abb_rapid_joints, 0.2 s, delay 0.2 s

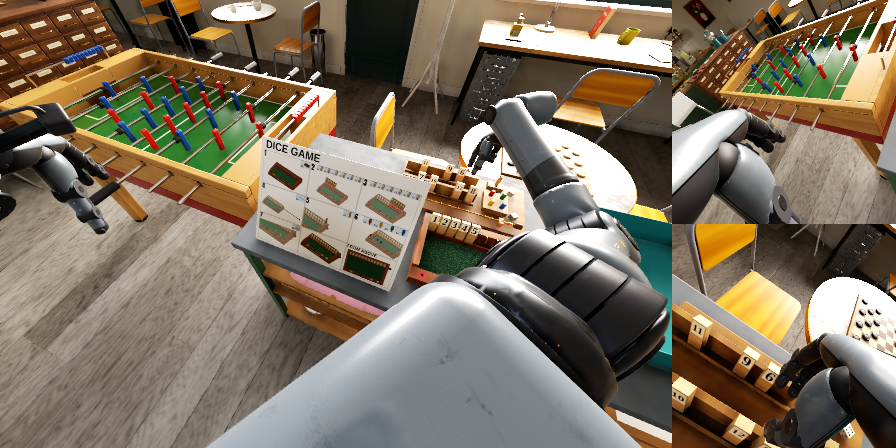R joints -12 61 28 77 53 -78 31, 358 -738 112, -9 31 -95, 51 -80 -31, 34, tips 16 22 123, 26 72 124, 6 72 125, -13 40 66. L joints 60 65 -39 134 61 -97 72, 516 123 354, 0 0 -100, -100 0 0, 96, tips 17 13 122, 29 -106 123, 6 -107 125, -18 -107 121. Torso joints 720. Base. Head -34 54. Camera 111 -41 625, 49 -33 -81, -56 -83 0
T_ROB_R: MoveAbsJ [-11.7,60.8,28.5,76.9,53.3,-78.2,31.3], vmax, fine, tool0;
T_ROB_R: g_MoveTo 33.6;
T_ROB_R: Set_thumb [16.3,21.9,123.4];
T_ROB_R: Set_index [25.8,72.0,124.3];
T_ROB_R: Set_middle [5.6,72.0,124.9];
T_ROB_R: Set_ring [-13.1,40.0,66.5];
T_ROB_L: MoveAbsJ [60.1,64.9,-39.0,134.0,61.2,-97.3,72.3], vmax, fine, tool0;
T_ROB_L: g_MoveTo 96.0;
T_ROB_L: Set_thumb [16.9,12.7,122.0];
T_ROB_L: Set_index [29.1,-106.0,123.5];
T_ROB_L: Set_middle [5.6,-106.9,124.6];
T_ROB_L: Set_ring [-18.0,-107.0,121.0];
Set_torso [719.6];
Set_base [0.0,0.0,0.0];
Set_head [-34.0,54.0];

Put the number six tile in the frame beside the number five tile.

T_ROB_R: MoveAbsJ [8.5,65.0,11.3,53.8,51.1,-72.1,24.3], vmax, fine, tool0;
T_ROB_R: Set_thumb [16.3,21.9,123.5];
T_ROB_R: Set_index [25.9,72.0,124.3];
T_ROB_R: Set_ring [-13.2,40.0,66.4];
T_ROB_L: MoveAbsJ [60.1,65.1,-38.8,134.3,61.4,-97.5,72.5], vmax, fine, tool0;
Set_base [0.0,-0.1,0.0];
